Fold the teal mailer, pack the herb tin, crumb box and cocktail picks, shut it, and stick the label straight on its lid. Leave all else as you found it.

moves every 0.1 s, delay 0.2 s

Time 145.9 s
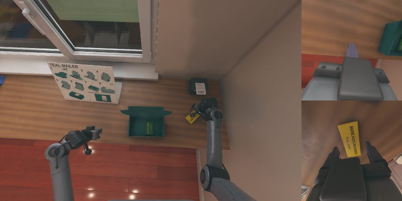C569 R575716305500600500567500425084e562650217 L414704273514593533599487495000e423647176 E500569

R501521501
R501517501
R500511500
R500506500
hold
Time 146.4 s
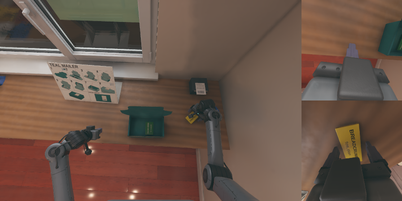C569 R575725305500600500567500425084e565649219 L414704273514593533599487495000e423647176 E500569

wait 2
R500500500500500500460
R500500500500500500460
R500500500500500500460
hold
R500500500500500500460
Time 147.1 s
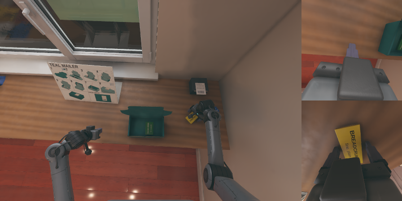C569 R575726305500600500567500425077e566649219 L414704273514593533599487495000e423647176 E500569

R500500500500500500460
R500500500500500500490
R500500500500500500490
R500497500500500499490
R500490500
R500485500
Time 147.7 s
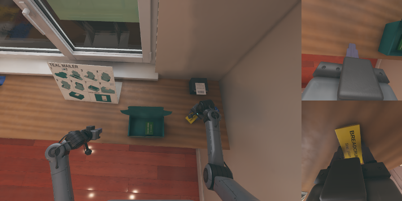C569 R575725305500600500567500425056e566649219 L414704273514593533599487495000e423647176 E500569

R499484500
R499488500
hold
R500499500
hold
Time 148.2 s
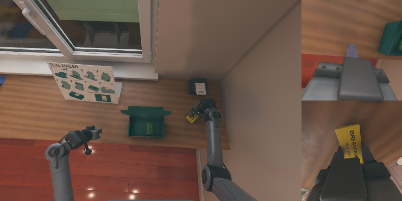C569 R575719305501600500567499425056e564650218 L414704273514593533599487495000e423647176 E500569

hold
R496497496502502501500
R489495490505505501500
R480492479508508501500
R472488472511512502500
R469486468513514502500
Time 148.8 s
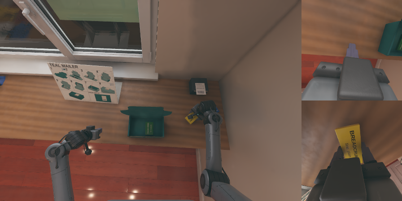C569 R570716300499600507561506421056e560651208 L415704273514593533599487495000e423647176 E500569

R468485468513515502500
R468485469513515502500
R466485472512514503500e538485454
R463486477510514504500e544486475
R460488484507514505500e541491498
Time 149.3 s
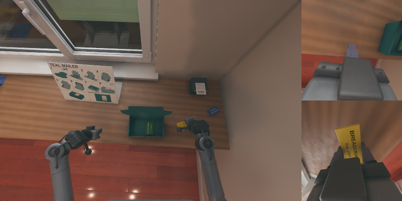C569 R552708283500595531536528411056e569647178 L414704273514593533599487495000e423647176 E500569

R455491491503515506500e530500521
R452493498500515506500e516507539
R450496503498513505500
R450498505496510504500
R450499505494507503500
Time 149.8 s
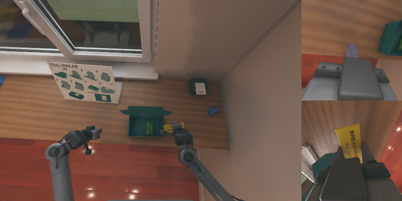C569 R527703279500593536508535407056e582647191 L414704273514593533599487495000e423647176 E500569

R450501505493504502500
R453507505490502501500
R457513504488500500500
R465521502486500500500
R474527500486500501500
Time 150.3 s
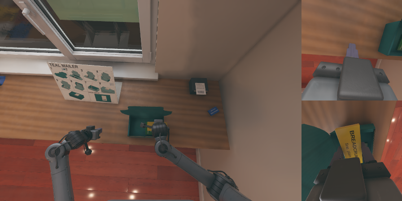C569 R501706281501598520500520402056e563651211 L414704273514593533599488495000e423647176 E500569

R483529498488500501500
R491527498491500500500
R496519499495500500500
R499510500499500501516
R501504499
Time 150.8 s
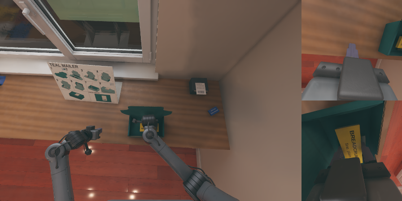C569 R492720280500600500500500400056e543650211 L414704273514593533599487495000e423647176 E500569

R500501499500500500500
hold
R500500501
hold
hold
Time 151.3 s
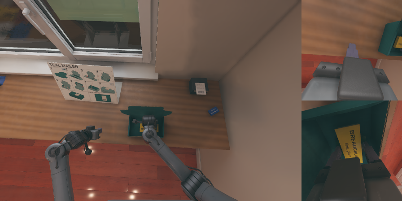C569 R492722280500600500500500400072e542649211 L414704273514593533599487495000e423647176 E500569

hold
R500492501503500500500
R501483501506500499500
R505473500509499499500
R510466500512499499500
R521470498512499497500
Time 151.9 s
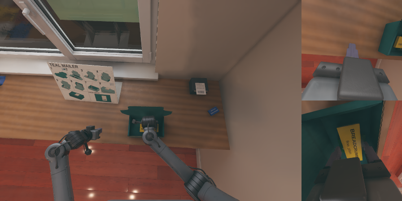C569 R493714281500600508500508400072e549650211 L414704273514593533599487495000e423647176 E500569

R532478497510498496500
R543487496509497494500
R551495495507496493500
R555498496506496493500
R554499495507496493500
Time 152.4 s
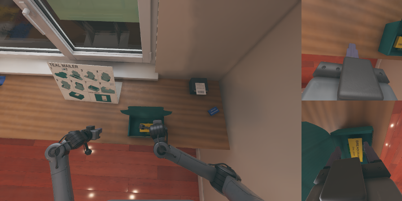C569 R512704279508596528507527404072e578648217 L414704273514593533599487495000e423647176 E500569

R554499496507495495500e545484476
R553499498506495498500e533488450
R550500500504495499500e517492437
R548502505502495498500e501494438
R546504513500495498500e483500448
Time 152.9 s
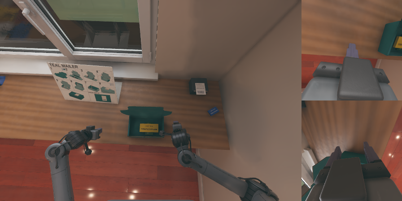C569 R544703279511591540518537409072e598641198 L415704272514593533599487495000e423647176 E500569

R545506517497495498500
R545507520495495497500
R546508523494495495500
R546508525493495495500
R546507525493495495500
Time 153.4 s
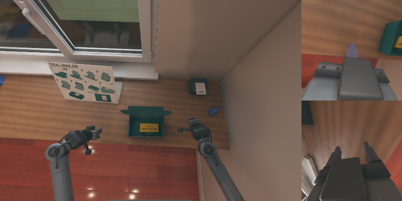C569 R567707288513593534528530409072e583645182 L414704273514593533599487495000e423647176 E500569

R545508525492495495500
R546508525492495495500
R546507525492494497500
R545508525491494498500
R543508524491495499500
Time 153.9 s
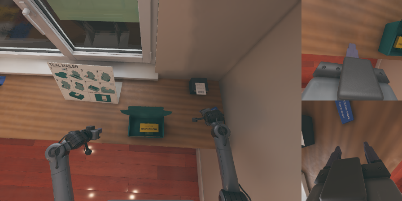C569 R594712303518596520541512410072e577649201 L414704273514593533599487495000e423647176 E500569

R543506524491495500500e515491547
R534505518493495501500e516489539
R523503512496497500500e512491524
R511502505
R503501501499500500500
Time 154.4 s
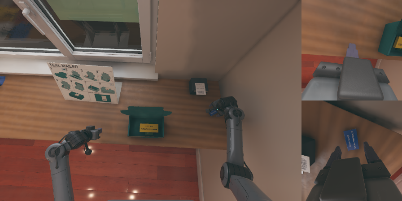C569 R612715313516598510548501412072e583645222 L415704273514593533599487495000e423647176 E500569

hold
hold
R500504500
R500510500
R500516501
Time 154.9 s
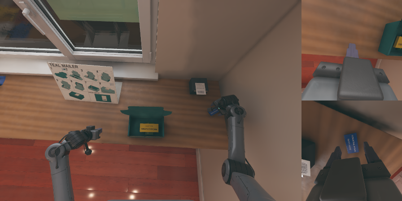C569 R612716314516598509548500412072e584645224 L414704273514593533599487495000e423647176 E500569

R500520502
R500518501
R500511501501499500500
R500506500
hold
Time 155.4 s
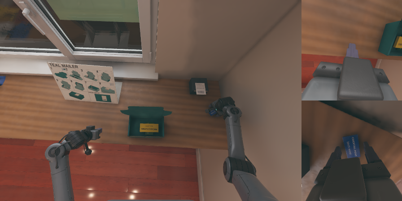C569 R612725314516598509549500413072e585643226 L414704273514593533599487495000e423647176 E500569

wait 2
R500500500500500500460
R500500500500500500460
R500499500500500500460
hold
R500500500500500500460
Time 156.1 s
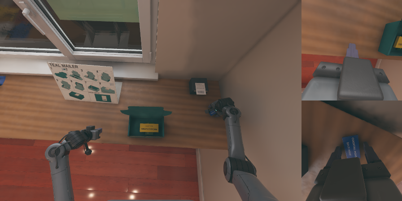C569 R613725314516598510549500413049e585643226 L414704273514593533599487495000e423647176 E500569

R500501500500500500460
R500501500500500500490
R500501500500500500490
R500497500500500500490
R500491500
R500486500
R500484501
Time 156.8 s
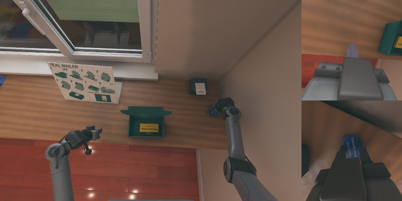C569 R613724314516598510549500413043e585644225 L414704273514593533599487495000e423647176 E500569

R500488500
R500495500
hold
R500500500
hold
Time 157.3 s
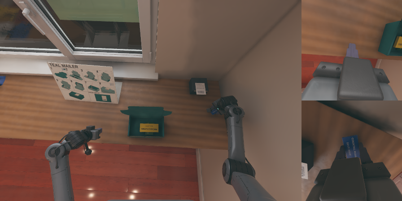C569 R612718314516598510549500413043e584644224 L414704273514593533599487495000e423647176 E500569

R497499498500501500500
R490498495501501500500
R479496489504503500500
R466494481508505499500
R458493476510505499500
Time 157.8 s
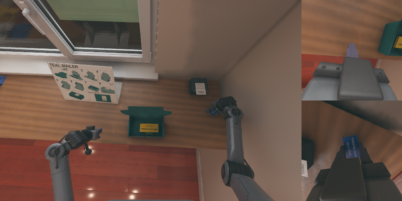C569 R608717312517598512547503412043e582646219 L415704273514593533599487495000e423647176 E500569

R455493475511505500500
R454491476510506501500
R454491475508506503500e503496459
R454491474507505505500
R454491474506505506500
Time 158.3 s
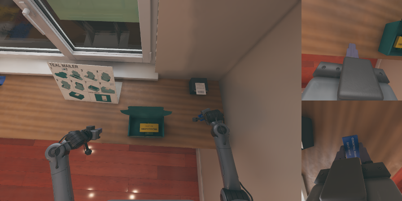C569 R584712298518594528537520409043e580648193 L414704273514593533599487495000e423647176 E500569

R454491475505505506500
R454491475504505507500
R454491477503506507500
R453491479503507506500e524493502
R453491485502507504500e532494523
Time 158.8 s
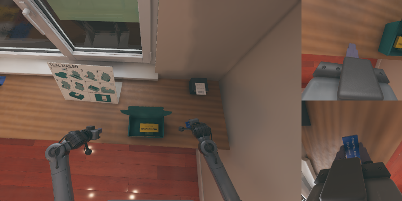C569 R555707282509593535522532408043e583644180 L414704272514593533599487495000e423647176 E500569

R454492491501508503500e528498544
R454494496500509502500e518501560
R455496499499509500500e507501571
R457497502498508499500e494499573
R453498504498507497500
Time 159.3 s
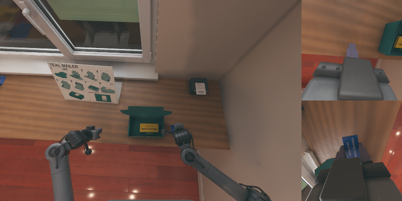C569 R533703278511593535507535406043e595642206 L414704273514593533599487495000e423647176 E500569

R448499505497506495500
R447501506493504496500
R447505506489502499500
R453513503486500501500
R462520502485500501500
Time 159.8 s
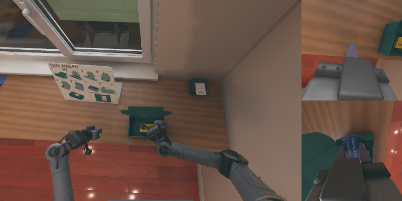C569 R506704281520595524500525403043e573645231 L414704273514593533599488495000e423647176 E500569

R473525500486500500500
R483526499488499500500
R492520498492499501500
R497512499497500501516
R499505500
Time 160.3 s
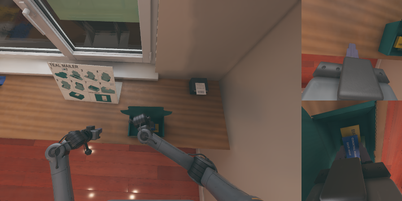C569 R493716280519598500500500400043e547648224 L414704273514593533599488495000e423647176 E500569

R500501500
R500501500
hold
hold
hold
hold
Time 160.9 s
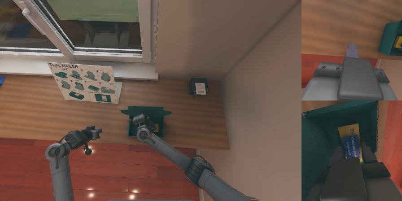C569 R492717280519598500500500400059e546648224 L414704273514593533599487495000e423647176 E500569

R500499500 L500499500
R500494500e500494500 L500494500e500494500
R500486500e500486500 L500486500e500485500
R500479501e501480500 L500479500e500480500
R500475501e502479501 L500475500e499480502
R501476500e502480501 L500476500e499480502
R500478500e501480501 L500478500e499480501
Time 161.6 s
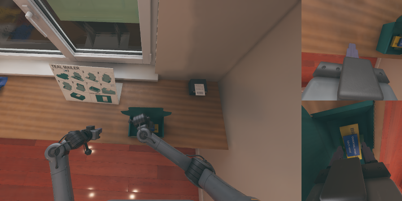C569 R492717280519598500500500400059e547647224 L414703273514593533599487495000e422646177 E500569

R500480500e499480500 L500480499e500480500
R500481500e499480500 L500481500e500480500
R500481500e500480500 L500481500e500480500
R500480500e500480500 L500481500e500480500
R500483500e498480499 L500484500e501480499
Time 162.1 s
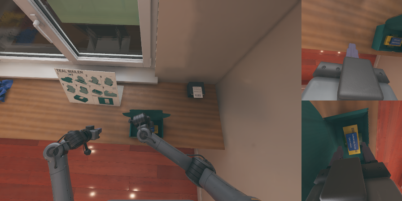C569 R492716280519598500500500400059e547647224 L415702273514593533599487495000e422646177 E500569

R500491500e497484498 L500491500e501483498
hold
hold
hold
hold
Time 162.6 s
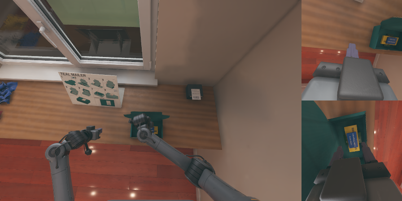C569 R492718280519598500500500400059e546648224 L414704272514593533599487495000e423647176 E500569

hold
B497503500
B488509500
B478516500
B475518501
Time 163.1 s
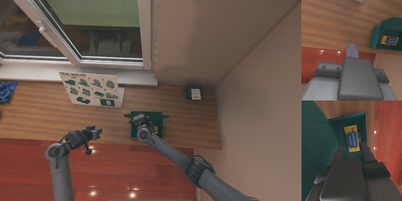C569 R493718281519598500500500400059e547648225 L415704273514593533599487495000e423647177 E500569

B482513501
R501499502
hold
hold
hold
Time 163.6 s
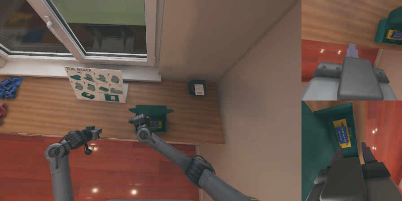C569 R492718280519598500500500400059e546648224 L415704273514593533599487495000e423647176 E500569

hold
hold
R502497501500496500460 L505502501
R504493502501491499460 L512505502501500501500
R509487504502484498460 L522510503502499502500
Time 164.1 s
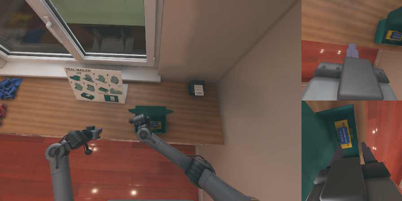C569 R492717280519598501502500400059e547648224 L415704273514593533599487495000e423647176 E500569

R511482506503478497500 L530514505503499502500
R512479507503474496500 L534515505503499502500
R511478507503471496460 L535516505503499502500
R512478507503470496468 L536516505504499503500
R512478507503470496500 L536516505504499503500
